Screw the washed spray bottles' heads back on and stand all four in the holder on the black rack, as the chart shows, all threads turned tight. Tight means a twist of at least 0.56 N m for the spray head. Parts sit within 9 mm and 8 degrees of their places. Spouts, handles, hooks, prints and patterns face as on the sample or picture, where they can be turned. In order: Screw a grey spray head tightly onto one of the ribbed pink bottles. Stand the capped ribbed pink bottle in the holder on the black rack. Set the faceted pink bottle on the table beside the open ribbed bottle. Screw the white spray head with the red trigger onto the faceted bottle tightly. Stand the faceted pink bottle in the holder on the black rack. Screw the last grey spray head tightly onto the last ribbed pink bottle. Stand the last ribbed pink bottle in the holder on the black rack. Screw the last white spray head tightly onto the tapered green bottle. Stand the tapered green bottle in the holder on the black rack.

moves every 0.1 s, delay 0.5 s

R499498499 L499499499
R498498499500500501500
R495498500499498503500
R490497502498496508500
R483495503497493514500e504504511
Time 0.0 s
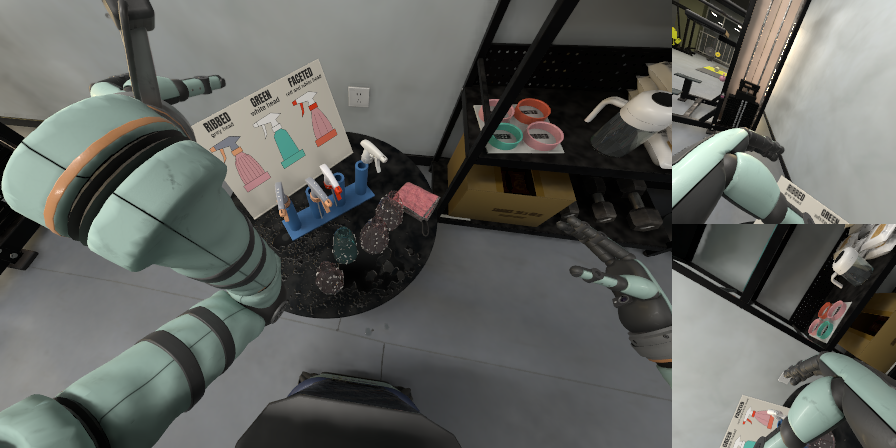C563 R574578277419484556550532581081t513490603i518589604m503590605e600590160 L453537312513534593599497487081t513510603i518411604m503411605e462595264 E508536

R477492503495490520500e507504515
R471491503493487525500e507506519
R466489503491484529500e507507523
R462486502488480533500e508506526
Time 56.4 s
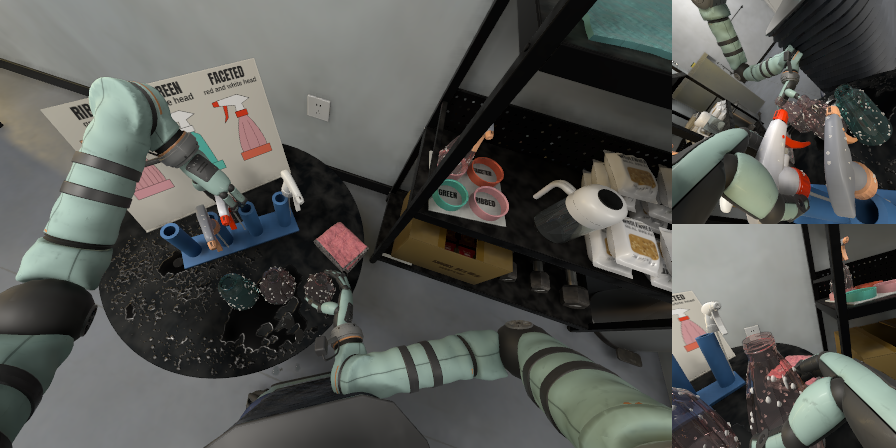C564 R504640275435550557566501575059t513505605i518575606m503578605e588606239 L455606310501600502408500540027t513482604i517443605m503442605e417581254 E488534

L517476487500492500500
L529489479500493500500
L537497474500493499500
L541500472500492499500e514520495
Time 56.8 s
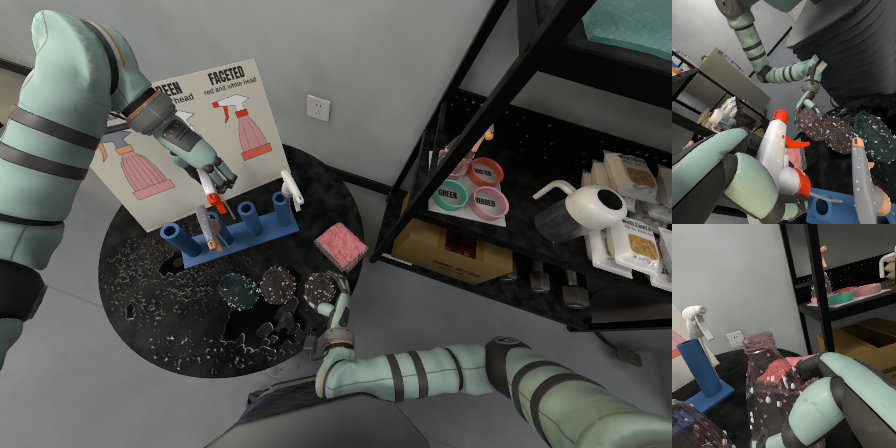C564 R504640275440550562572501569059t513505605i518575606m503578605e585608236 L454590309499600500405499532027t513482604i517443605m503442605e411574256 E488534

L542501472500493499500e517519496
L541500472500493499500e518516498
L541501472499492500500e519514498
Rt500526497 L541501472499493500500e520513499
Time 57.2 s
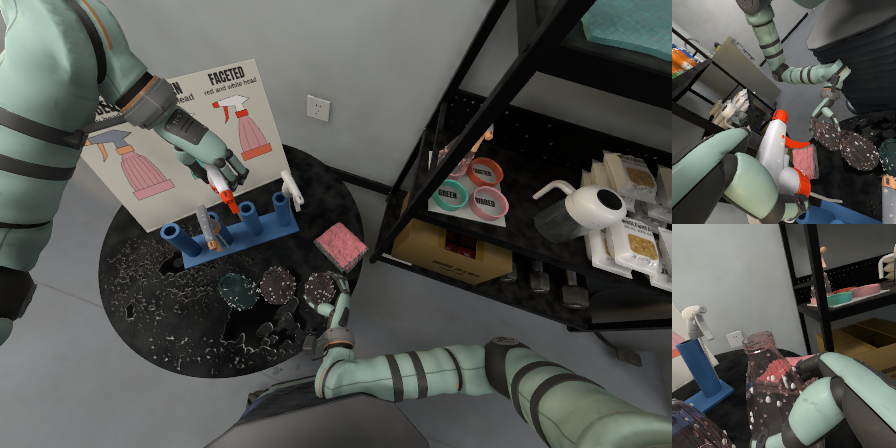C564 R504640275440551562572500569059t513505605i518575606m503578605e585608235 L466582301499600500402499520027t513482604i517443605m503442605e411574256 E488534

L539501472500493499500e521512499
L536501474500493499500e521511499
L530500479500495499500t501473491
L523500484500496500500
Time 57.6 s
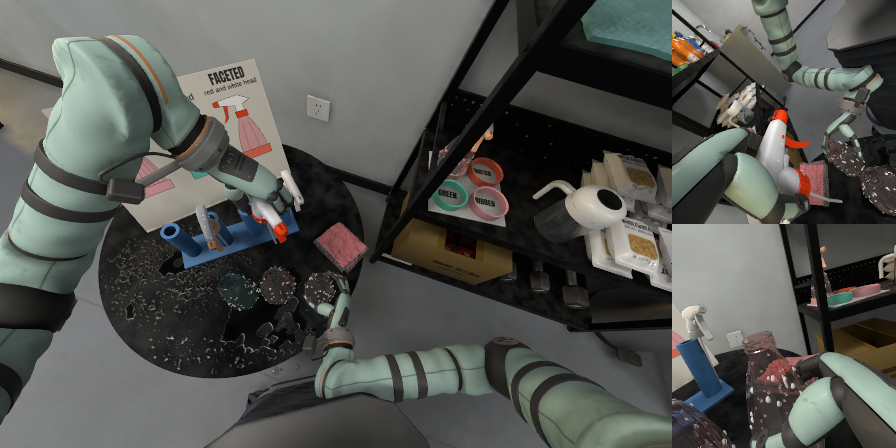C564 R504640275440551562572500569059t513505605i518575606m503578605e585608235 L484583289499600500400499508027t513482604i517443605m503442605e418581255 E488534

L514500490
L505499496500499499500
hold
hold
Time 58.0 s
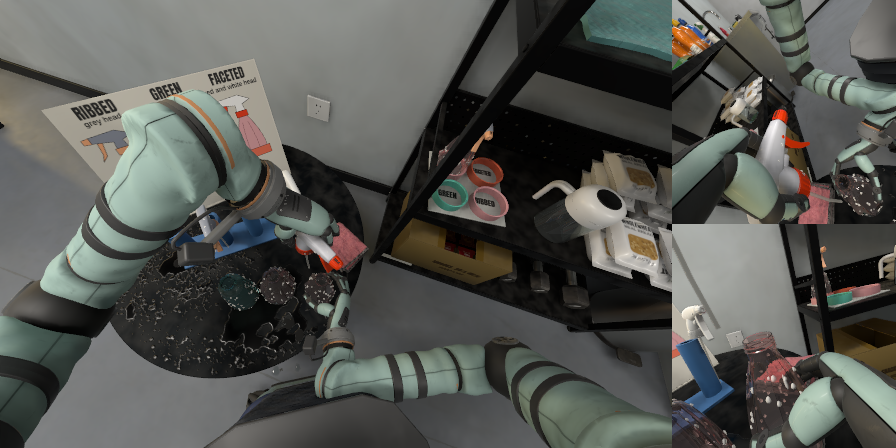C564 R504640275440550562572501569059t513505605i518575606m503578605e585608236 L500584278500600500400500498027t513482604i517443605m503442605e426585255 E488534

hold
L500506501499500500500
L499514502498499499500
L500521500499493499500e503521482
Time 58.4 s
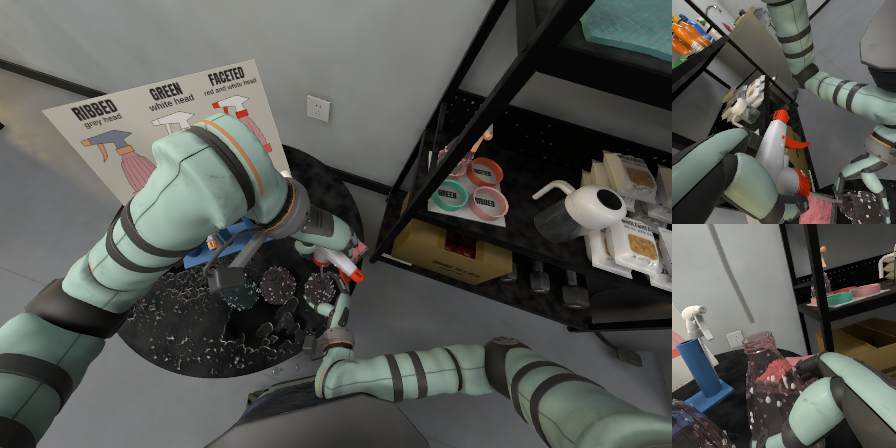C564 R504640275440550562572501569059t513505605i518575606m503578605e585608236 L504584276500600500400500495027t512482604i517443605m503442605e429585255 E488534

L501526498500483500500e505526475
L502528497500469500500e505529468
L502528497501456500500e509530463
L502527497501449501500e516529462
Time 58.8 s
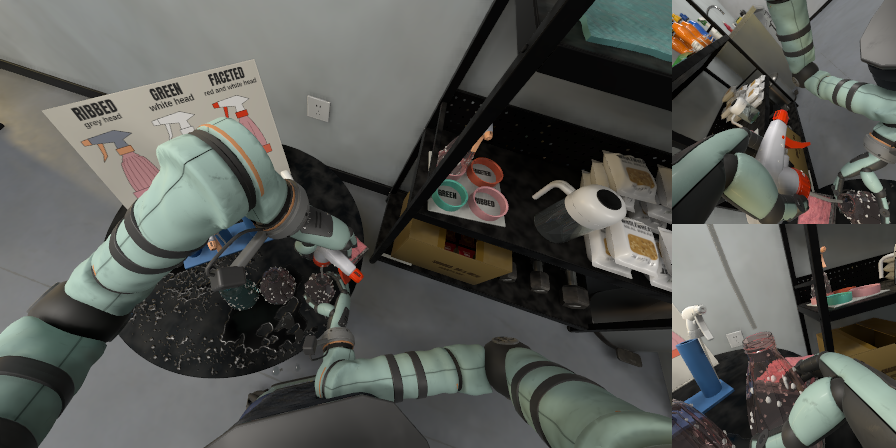C564 R504640275440550562572501569059t513505605i518575606m503578605e585608236 L504588276501600498400501495027t512482604i517443605m503442605e429588253 E488534

L501525498500446501500e518521470
L501521499501445500500e513509487
L502519499501447500500e519505493
L501516500501455500500e529509485
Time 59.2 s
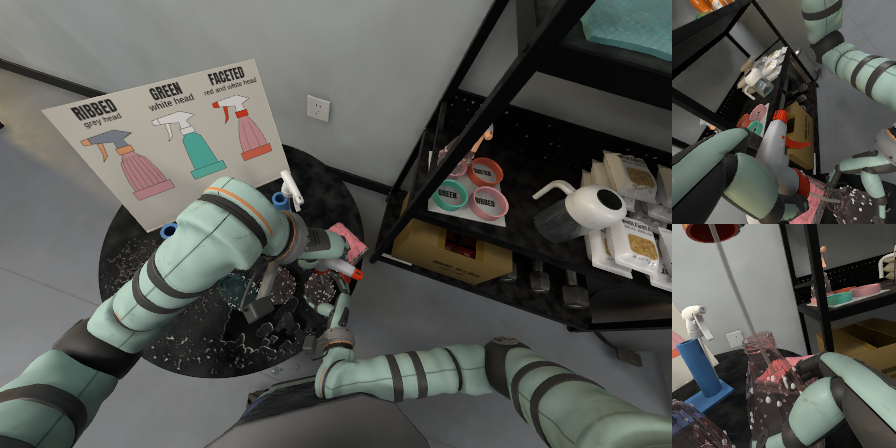C564 R504640275440551562572501569059t513505605i518575606m503578605e585608236 L504601276501600498413500452027t512482604i517443605m503442605e431600239 E488534

L501513500501466501500e531509479
L500511499501481501500
L500509499501496500500
L500505499500509500500
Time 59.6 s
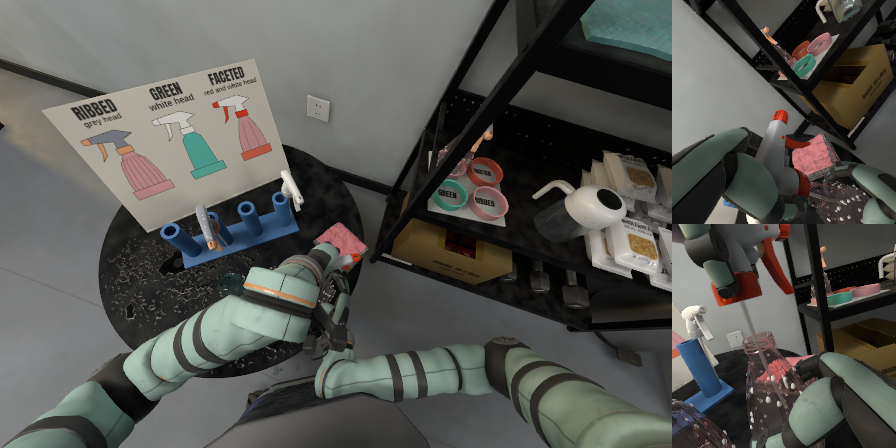C564 R504640275440551562572501569059t513505605i518575606m503578605e585608236 L505611276502600499476500403027t512482604i517443605m503442605e439606230 E488534

L499501500500520500500
L499499500500532500500
L499499499500542500500
L499499499500547500500
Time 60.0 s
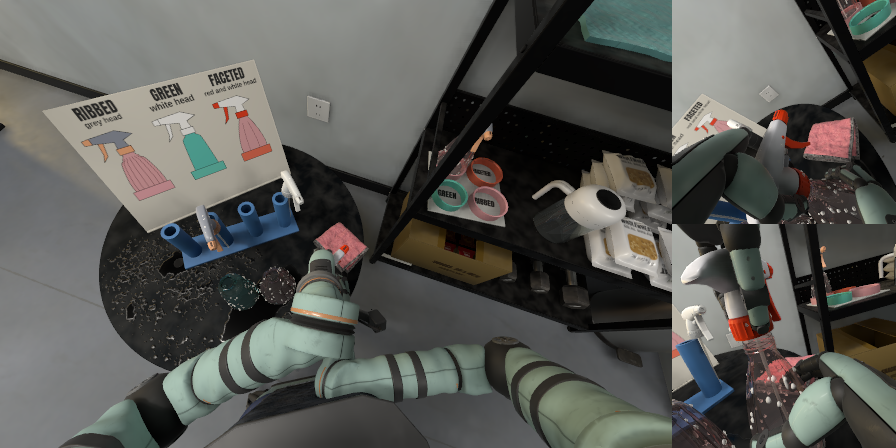C564 R504640276440550562572501569059t513505605i518575606m503578605e584608236 L505617276502600501507501400027t512482604i517443605m503442605e446609225 E488534

L499499499499549500500
L499498499499550499500e467468523
R500498499500499500500t499525497i500483499m500490500 L499498500499551499500
R501498500501493500500 L499498500499551499500e489473522
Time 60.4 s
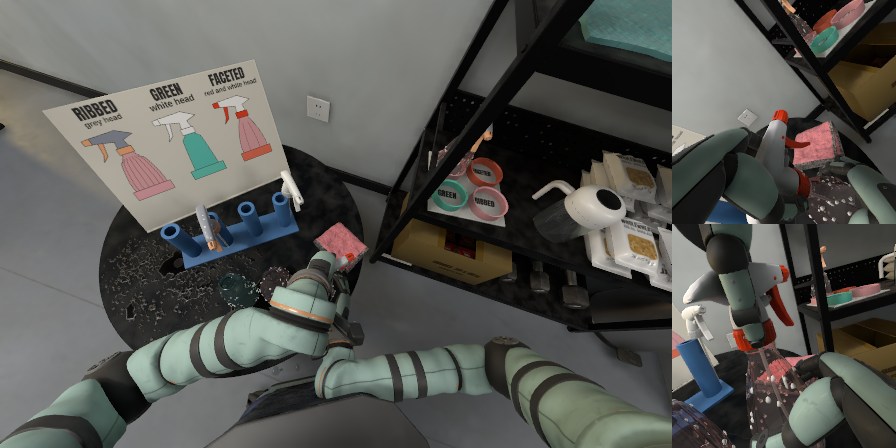C564 R504640276440550562572501569059t513505605i518575606m503578605e585608236 L505618276501600500462501407027t512482604i517443605m503442605e429602236 E488534

R502499501501485500500 L499498501499550499500
R502499501500477500500 L499500501499549499500e511482520
R502498501500471500500 L500501500500548499500
R503498501500468500500 L500501500500548500500
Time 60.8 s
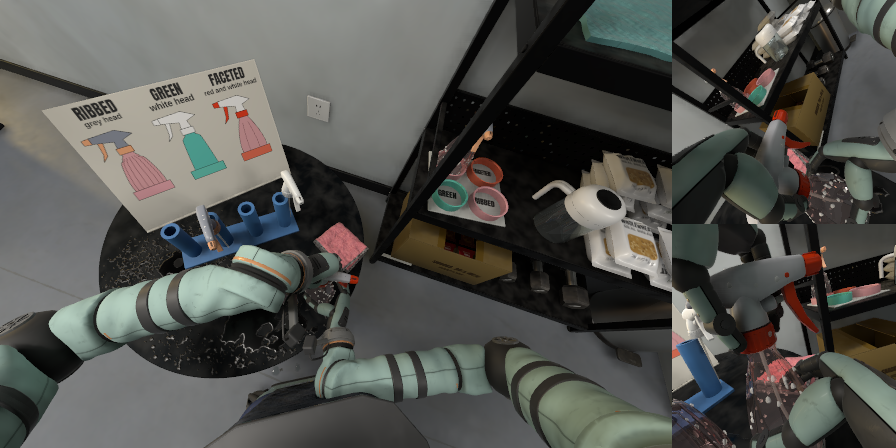C564 R504640275440550562572501570059t513505605i518575606m503578605e585608236 L505619275500600499409500459027t512482604i517443605m503442605e414588247 E488534

R503499501500467500500 L500501501500548500500
R503498502500466500500e518457536 L500501501499548500500
R502498502500466500500 L499501500499549500500
R501498502500466500500 L499501500500549500500
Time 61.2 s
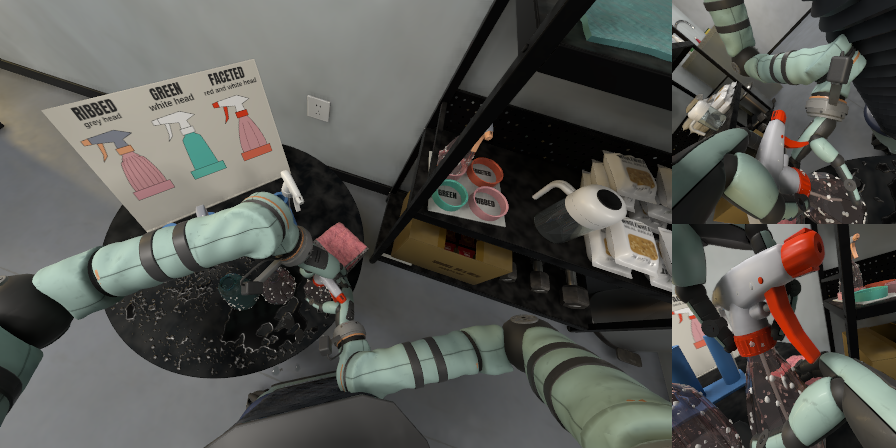C564 R504640276423550540546500589059t512505605i518575606m503578605e595598248 L504620275500600498405500531027t514482604i517443605m503443605e418580255 E488534

R501498501500467499500 L499500500500547500500
R501498501500473499500 L499500501500538500500
R501498501500481499500 L500500501500527500500
R500499500500490499500 L499500500500515500500
